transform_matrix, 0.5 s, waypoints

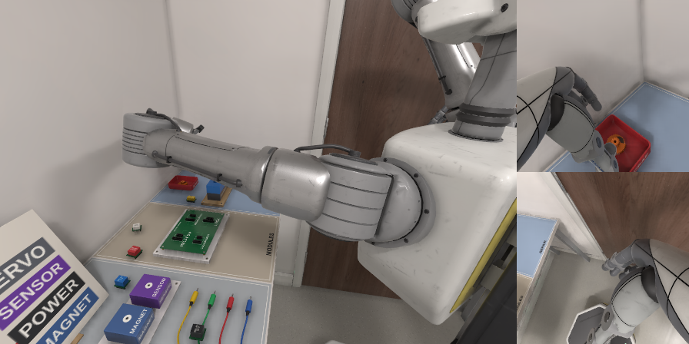R 237 -334 388, -3 74 -67, 70 -46 -55, 104, tips 9 -10 133, 25 112 135, 7 113 135, -11 113 131. L 861 308 119, 22 -28 -94, -88 -46 -7, 33, tips 14 -17 125, 16 -86 127, 7 -47 80, -11 -43 71. Base. Camera -97 487 534, 78 -45 -44, -49 -87 3
right matrix: 0.717 0.696 -0.031 0.237 0.481 -0.463 0.744 -0.334 0.504 -0.549 -0.667 0.388; gripper: 0.104; thumb: 0.009 -0.010 0.133; index: 0.025 0.112 0.135; middle: 0.007 0.113 0.135; ring: -0.011 0.113 0.131
left matrix: 0.413 -0.885 0.216 0.861 -0.843 -0.461 -0.277 0.308 0.345 -0.067 -0.936 0.119; gripper: 0.033; thumb: 0.014 -0.017 0.125; index: 0.016 -0.086 0.127; middle: 0.007 -0.047 0.080; ring: -0.011 -0.043 0.071
base: 0.000 0.000 0.000

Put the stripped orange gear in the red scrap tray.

right matrix: 0.717 0.696 -0.030 0.236 0.482 -0.464 0.744 -0.333 0.504 -0.548 -0.668 0.388
left matrix: 0.379 -0.878 0.291 0.812 -0.848 -0.456 -0.272 0.304 0.371 -0.143 -0.917 0.155; gripper: 0.042; thumb: 0.013 -0.011 0.130; index: 0.017 -0.091 0.131; ring: -0.010 -0.043 0.072
